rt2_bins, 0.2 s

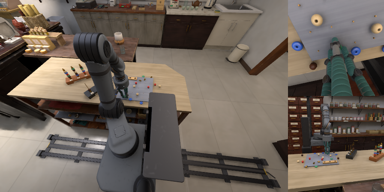R 147 -355 23, 0 -1 -100, -87 -50 1, 23. Camera -53 96 661, 6 -59 -81, -100 -10 0

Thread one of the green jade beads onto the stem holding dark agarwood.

0 132 128 139 128 128 128 227
